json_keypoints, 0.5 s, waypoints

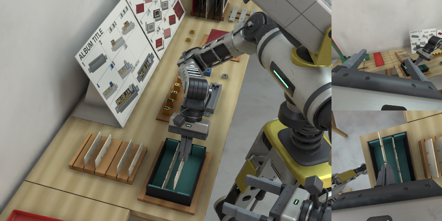R 335 -60 96, 24 34 -91, 82 -57 0, 1. L 356 286 357, 67 -73 -14, -74 -62 -28, 110. Base. Camera 687 748 1051, -25 -71 -66, -95 31 4
{"right": {"points": [306.3, -101.2, 205.2, 326.4, -54.2, 96.1, 344.0, -66.3, 96.2]}, "left": {"points": [275.9, 373.9, 373.6, 308.0, 246.0, 338.5, 403.7, 326.1, 374.6]}, "base": [0.0, 0.0, 0.000]}

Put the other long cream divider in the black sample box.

{"right": {"points": [301.5, -98.6, 204.8, 321.8, -50.8, 96.2, 338.3, -62.1, 96.1]}, "left": {"points": [276.7, 372.8, 372.8, 308.8, 244.9, 337.6, 404.6, 325.1, 373.8]}, "base": [0.3, 0.2, 0.000]}
